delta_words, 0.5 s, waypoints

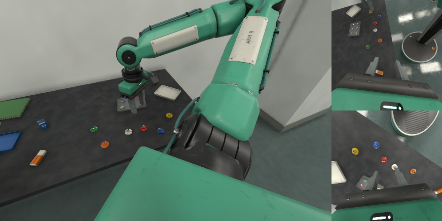R -106 385 448, 0 100 -1, -45 -1 -89, 46. L -427 289 230, 55 79 26, 11 25 -96, 48. Camera 533, 0 67 74, 100 0 0

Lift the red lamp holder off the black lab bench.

R right 5 down 64 away 10 tipaway 0 L right 66 down 58 away 63 tipaway 9 ccw 20 tipright 33
